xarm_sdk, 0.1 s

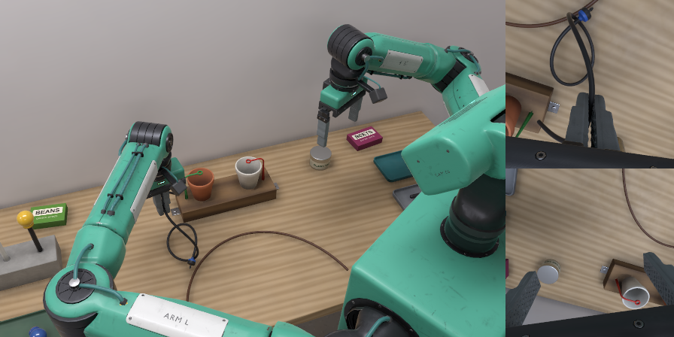R 437 -246 299, 0 0 -100, 0 100 0, 110. L 651 110 157, 0 -1 -100, 32 95 -1, 4. Camera -28 553 1059, 48 -53 -70, -74 -67 0
right.set_servo_cartesian([436.7, -245.6, 298.9, 179.9, -0.1, -180.0])
right.set_gripper_position(850)
left.set_servo_cartesian([651.2, 110.0, 157.1, -179.6, 0.1, 161.6])
left.set_gripper_position(33)

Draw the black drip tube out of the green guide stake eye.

right.set_servo_cartesian([436.6, -245.7, 298.8, 180.0, -0.1, -180.0])
left.set_servo_cartesian([663.8, 147.2, 120.2, -180.1, 0.3, 154.6])
left.set_gripper_position(0)
